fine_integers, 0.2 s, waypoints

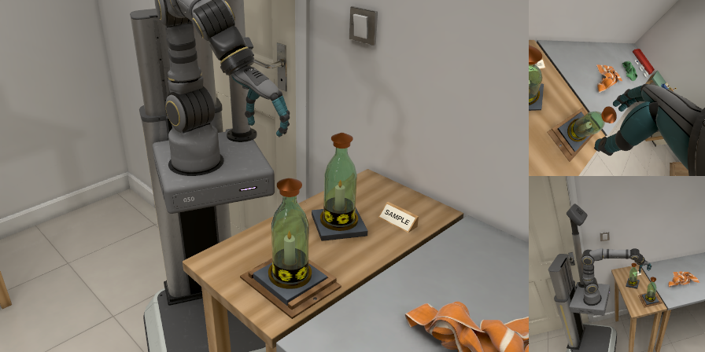R 456 90 331, -1 0 -100, 82 57 -1, 60, tips 12 3 104, 20 75 106, 5 76 105. Base. Camera 1392 -170 774, -84 23 -50, 28 96 -4
45647,9049,33116,-14485,-27817,87,6046,1239,258,10408,1981,7509,10561,505,7620,10491,0,0,0

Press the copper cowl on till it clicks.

45473,9028,33126,-14458,-27800,131,6035,1247,273,10411,1977,7530,10560,510,7599,10489,8,0,0
